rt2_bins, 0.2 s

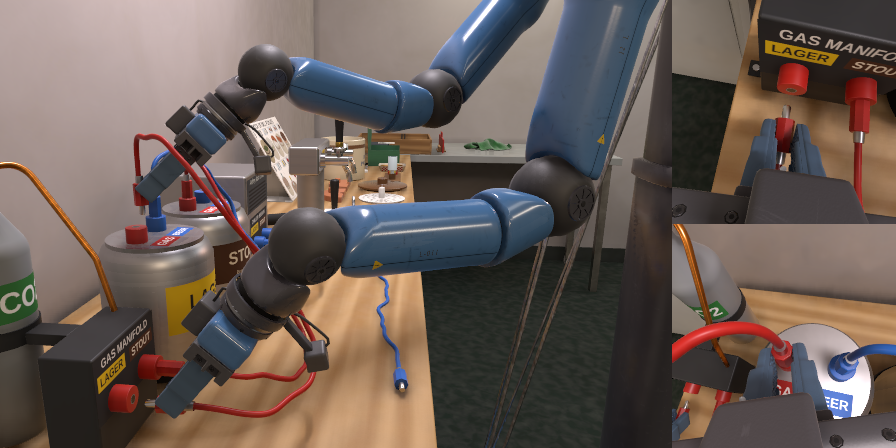R 670 225 267, 68 25 -68, 34 -94 0, 17. L 561 434 82, 64 0 -77, 0 -100 0, 17. Base. Camera 331 954 410, 11 -96 -25, -99 -11 0

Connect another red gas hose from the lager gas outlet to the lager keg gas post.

0 132 130 124 128 128 128 254 133 127 130 128 128 128 255 128 128 128
